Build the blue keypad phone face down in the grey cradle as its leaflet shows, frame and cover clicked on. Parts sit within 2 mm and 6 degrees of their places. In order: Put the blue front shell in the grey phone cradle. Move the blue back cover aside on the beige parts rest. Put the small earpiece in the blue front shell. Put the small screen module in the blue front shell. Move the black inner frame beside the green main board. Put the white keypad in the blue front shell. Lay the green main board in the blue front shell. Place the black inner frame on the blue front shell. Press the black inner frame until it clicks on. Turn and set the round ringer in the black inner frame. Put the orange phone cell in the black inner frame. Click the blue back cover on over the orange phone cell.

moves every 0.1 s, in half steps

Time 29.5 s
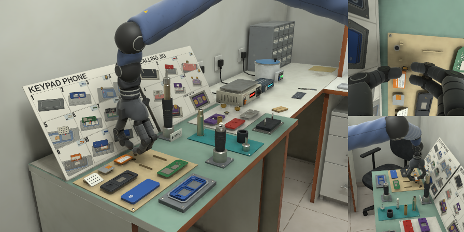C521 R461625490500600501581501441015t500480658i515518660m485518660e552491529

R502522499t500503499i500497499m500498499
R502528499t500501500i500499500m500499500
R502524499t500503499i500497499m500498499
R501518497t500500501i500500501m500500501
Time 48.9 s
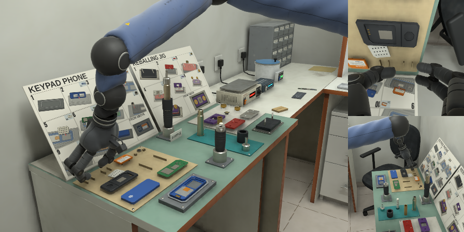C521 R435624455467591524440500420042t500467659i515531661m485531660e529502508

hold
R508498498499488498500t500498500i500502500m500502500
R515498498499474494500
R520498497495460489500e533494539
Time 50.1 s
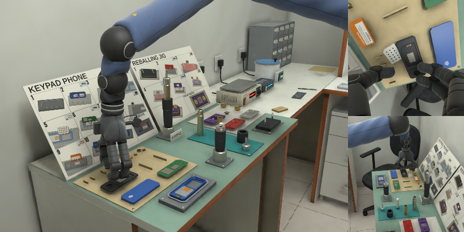C521 R450625453492600496556501417046t500465659i515533661m485533661e537493515

R522496494509444488500e475474459
R518498496506460491500
R515498498506476494500
R510498496502488496500
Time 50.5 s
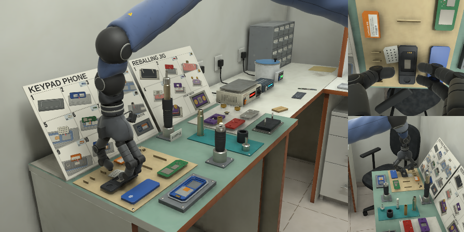C521 R454625453499600500579501439046t500465659i515533661m485533661e534487509

hold
R501498497502500499500
hold
hold
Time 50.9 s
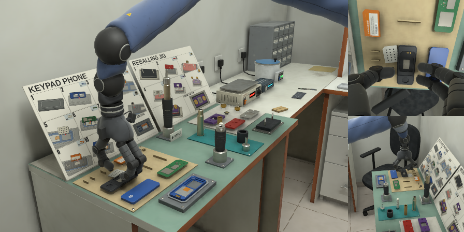C521 R454625452500600501580500440046t500465659i515533661m485533661e533487508

hold
R502508499
R502518499
R501522497
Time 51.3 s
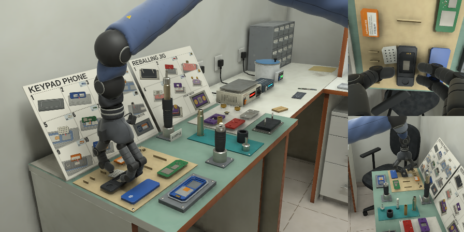C521 R455627453500600501580500440046t500465659i515533661m485533661e533489508

R501518497
R502514496
R503508498
R502502499
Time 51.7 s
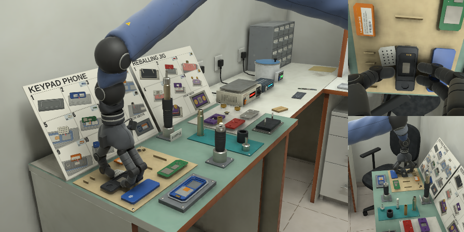C521 R455631452500600501580500440046t500465659i515533661m485533661e532491508

hold
R501498497
hold
Rt500503500i500495499m500495499
hold
Rt500503500i500495500m500495500
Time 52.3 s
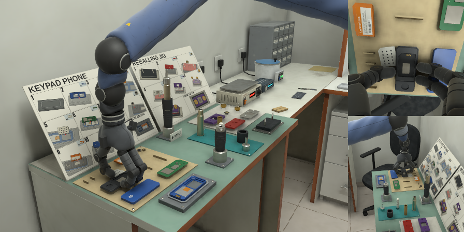C521 R455631453500600501580500440041t500467658i515530660m485530660e532491508

Rt500506500i500495500m500495500
Rt500501500i500501500m500495500
Rt500502499i500499499m500499499
Rt500503498i500498498m500498498
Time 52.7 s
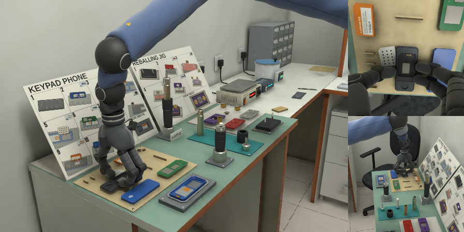C521 R455631453500600501580500440039t500468659i515529660m485528661e532491508

Ri500498499m500499499
Ri500497499m500498499
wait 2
R501490497
R502480499
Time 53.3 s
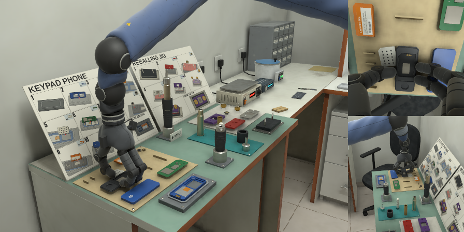C521 R455630452500600501580500440039t500468659i515529660m485529660e532491508

R508468509
R519462524
R534462545e542472535
R549468564e556476550
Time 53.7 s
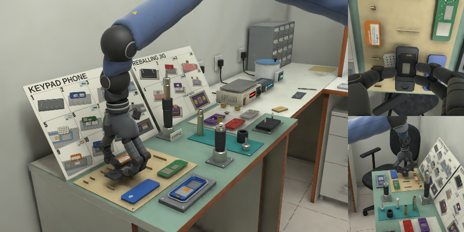C521 R459623458500600501580501440039t500468659i515529660m485529660e538486513

R560484576e565486561
R562496579e565502564
R556512573e563534572
R547524562e551548565
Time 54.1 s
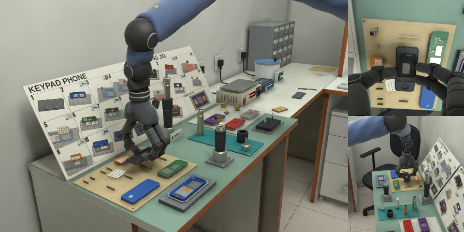C521 R471623475499600501580501440039t500468659i515529660m485529660e553486527

R534534540
R517532520
R506524506
R503510501
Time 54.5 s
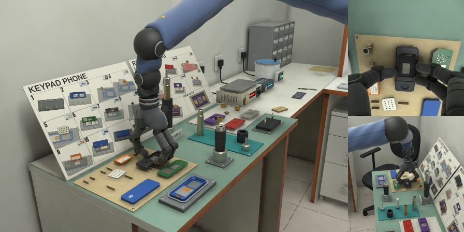C521 R476630482500600501580500440039t500468659i515529660m485529660e557492533

R502502499
R502498499
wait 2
Ri500498499
Rt500501500i500499500m500499500
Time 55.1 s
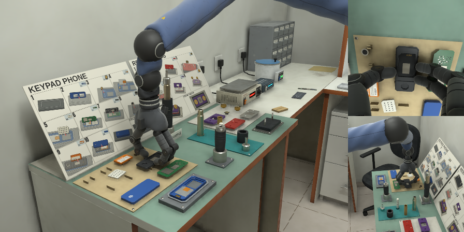C521 R476630482500600501580500440039t500468659i515529660m485529660e557493533

Rt500499500i500501500m500501500
Rt500497500i500502500m500502500
Ri500503500m500503500
Rt500498500
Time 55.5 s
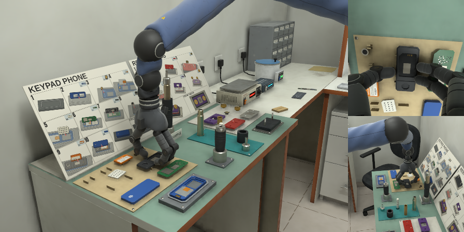C521 R476630482500600501580500440043t500465659i515531660m485531660e557493533

hold
hold
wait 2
Rt500498500i500502500m500502500
R502496496
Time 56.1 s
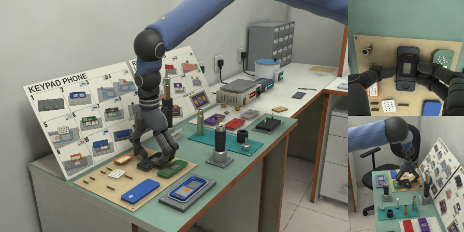C521 R476630482500600501580500440046t500464659i515533660m485533660e557493533

R502490496m500502500
R501480497
R496470493500506500500m500501500
R487462487500514500500
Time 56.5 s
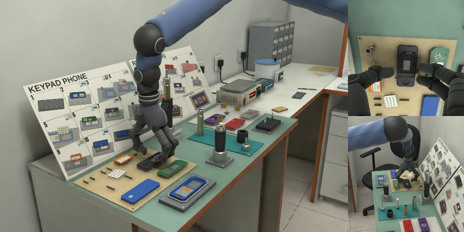C521 R476626481500600501578500438048t500463659i515534660m485534660e558491533

R478464483500532500500t500501500e489494490
R473472479500550500500t500503500i500498500m500498500e483502487
R467478473500562500500i500498499m500498499e476508484
R463482471501566502500i500498500m500498500
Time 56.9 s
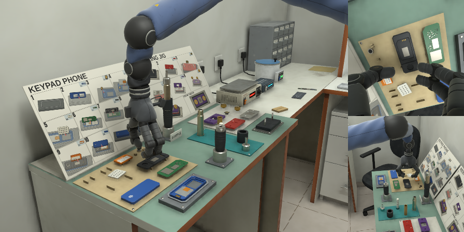C521 R469620476500600500548500412044t500466659i515533660m485533660e554490530

R461486470501566502500t500502499i500498499m500498499
R462490469500566500500t500501500i500499501m500499501
R460494468500568500500
R461500470502566499500e461524475
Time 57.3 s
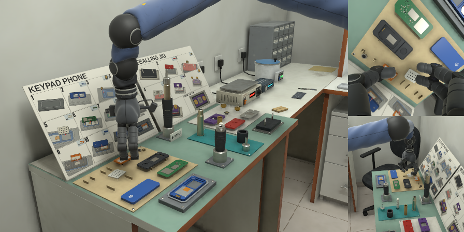C521 R461619471500600500505500400042t500467658i515532660m485532660e547495526

R463504471503564501500e463522474
R465506470501558502500e468526478
R471512476501546502500
R477516481501532502500
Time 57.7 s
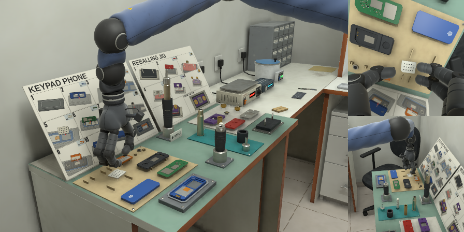C521 R453622465500600501460501408042t500467659i515532661m485532661e540499520

R486518488500516500500
R494516494
R501508497501500502500
hold
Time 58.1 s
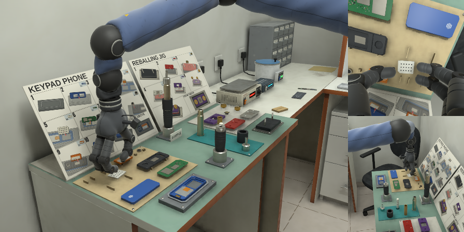C521 R451625464500600501456501410042t500467659i515532661m485532661e537503519

hold
hold
hold
R499510498
R500522500
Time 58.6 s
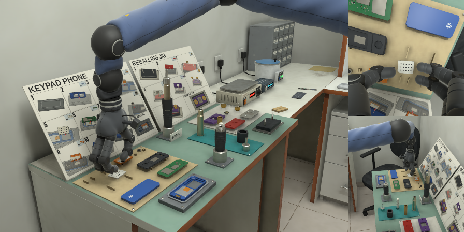C521 R451625464500600501456501410042t500467659i515532661m485532661e537503519

R500528500
R499524498
R501518497
R502510496
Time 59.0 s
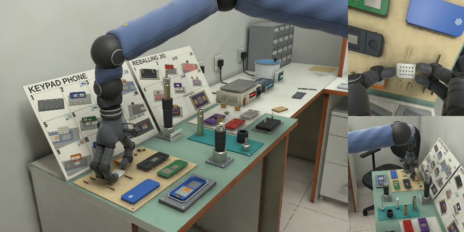C521 R451631464500600501456501410042t500467659i515532661m485532661e536507519

R501504497
hold
hold
hold
Rt500506500i500494500m500494500
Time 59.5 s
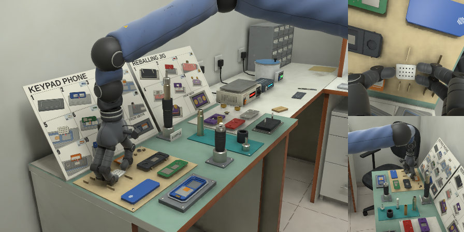C521 R451632464500600501456501410042t500467659i515532661m485532661e536508519

hold
hold
Rt500500499i500499499m500499499
Ri500499499m500499499
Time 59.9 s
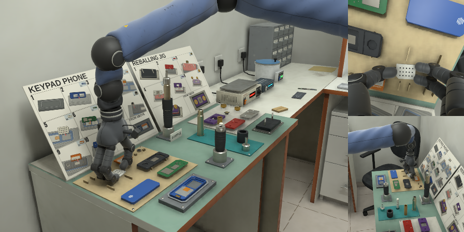C521 R451632464500600501456501410036t500470660i515528661m485528661e536507519

Rt500501498
Rt500502499i500498500m500498500
hold
hold
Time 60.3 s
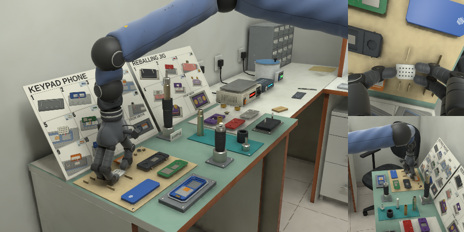C521 R451632464500600501456501410036t500469658i515528660m485528660e536508519

R502492499
R503482498
R510470494500502500500e505484501
R522462489e514476508
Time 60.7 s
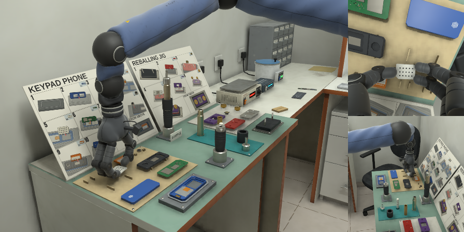C521 R452629464500600501455501411036t500469658i515528661m485528661e537505520

R542458484500504500500e522478517
R559460478500506500500e528482523
R573470474499506498500e530468519
R581478472499508498500e528458511
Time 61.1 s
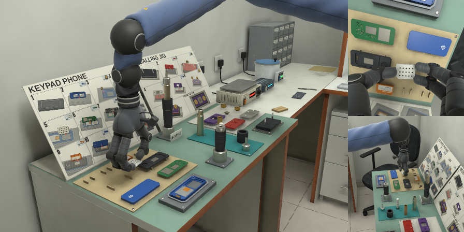C521 R466621459499600501451500413036t500469658i515528661m485528661e544498524

R583482468499508498500e528470516
R586488469499508498500e530488522
R587494470499508498500
R587498470501508497500
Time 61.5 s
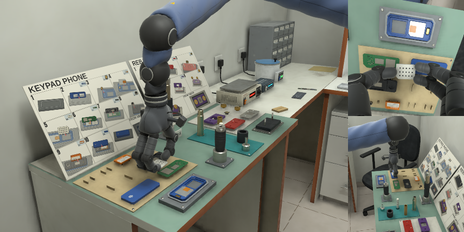C521 R485619453499600500446500416036t500469658i515528661m485528661e551494528

R586502469501508497500e519506519
R583508468499508498500e518506517
R578514471499506498500
R565518477499506498500
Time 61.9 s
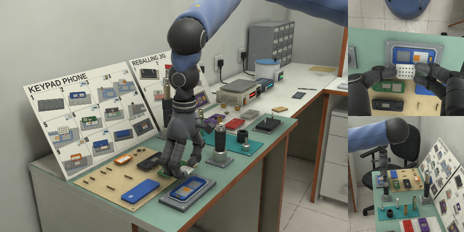C521 R503622447499600500442500419036t500469658i515528661m485528661e554495532

R546524484
R529528490
R515522493
R504512495
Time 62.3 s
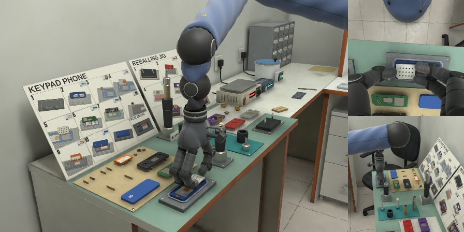C521 R508627445500600500441500420036t500469658i515528661m485528661e554499533

hold
hold
hold
R500500500500502500500
R498502501
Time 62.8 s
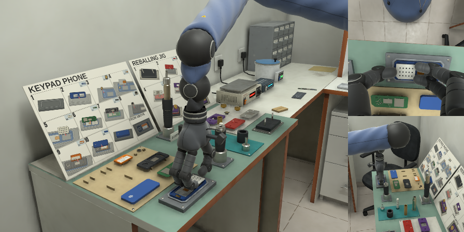C521 R508628445500600500440500420036t500469658i515528661m485528661e554500533

R497502499
R499500498
R501500497
hold
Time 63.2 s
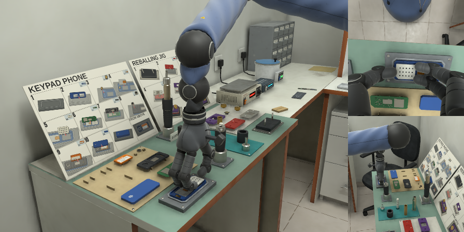C521 R507629445500600500440500420036t500469658i515528661m485528661e553500533

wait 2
Rt500501500i500499500m500499500
Rt500501500i500499500m500499500
Rt500498500i500502500m500502500
Rt500497500i500503500m500503500
Ri500504500m500504500
Rt500499500
